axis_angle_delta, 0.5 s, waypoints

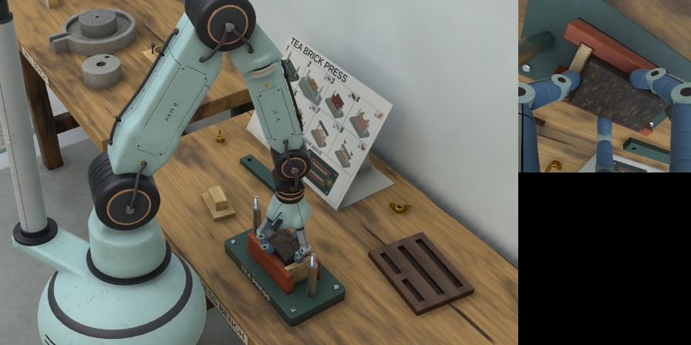R 248 -206 902, 0 0 -100, 40 92 0, 58, tips 0 -36 146, 33 19 147, -33 19 146. Base. Camera -746 -792 2060, 64 43 -63, 55 -84 -1

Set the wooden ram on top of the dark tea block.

position: 0.0 0.0 0.1; gripper: 8.1; thumb: 0.0 -1.2 0.1; index: 0.9 0.6 0.0; middle: -0.9 0.6 0.0
base: 0.0 0.0 0.0
